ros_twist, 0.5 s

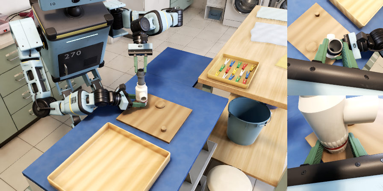R 503 129 36, 19 90 -39, 98 -20 1, 57. L 503 138 217, 54 -36 -76, -57 -82 -2, 31. Base. Camera 1324 -374 829, -66 42 -62, 55 83 -2

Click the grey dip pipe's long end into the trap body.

right_twist: {linear: {x: 0.000, y: 0.000, z: 0.000}, angular: {x: 0.00, y: 0.00, z: 0.00}}
right_gripper: {position: 0.048}
left_twist: {linear: {x: 0.001, y: 0.001, z: -0.101}, angular: {x: 0.02, y: 0.01, z: 0.00}}
left_gripper: {position: 0.021}
cmd_vel: {linear: {x: 0.000, y: 0.000}, angular: {z: 0.000}}
